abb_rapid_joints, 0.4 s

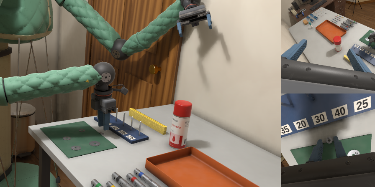R joints 8 45 -20 115 47 -96 164, 618 -363 37, 6 8 -100, 75 -66 0, 29. L joints 48 2 -23 89 61 -82 122, 899 -124 419, 23 -83 -51, -92 -1 -39, 110. Torso joints 811. Camera 963 -1548 570, -17 94 -30, 97 21 11
T_ROB_R: MoveAbsJ [8.4,44.7,-20.3,114.6,47.3,-95.9,163.5], vmax, fine, tool0;
T_ROB_R: g_MoveTo 29.3;
T_ROB_L: MoveAbsJ [48.3,2.0,-23.1,89.0,61.3,-82.2,121.9], vmax, fine, tool0;
T_ROB_L: g_MoveTo 110.0;
Set_torso [810.7];

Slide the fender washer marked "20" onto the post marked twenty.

T_ROB_R: MoveAbsJ [8.1,44.4,-21.5,112.8,46.2,-94.3,163.2], vmax, fine, tool0;
T_ROB_L: MoveAbsJ [48.2,2.0,-23.1,89.0,61.3,-82.2,121.8], vmax, fine, tool0;
